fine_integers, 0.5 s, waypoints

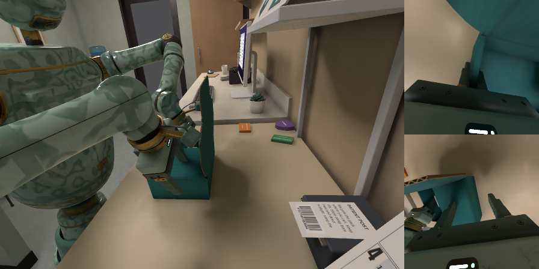R 477 -176 105, 20 39 -90, -2 -91 -40, 73. L 484 81 19, 47 1 -88, -2 -100 -2, 9. Base. Camera 590 -533 364, -13 90 -42, 99 11 -9
47652,-17591,10528,-27156,841,-2645,7308,48424,8101,1893,-30327,347,-7654,889,0,0,0

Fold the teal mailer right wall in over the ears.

47690,-12407,7023,-28516,902,-4171,5779,48589,8145,1371,-29964,476,-8044,0,-1,-22,-9
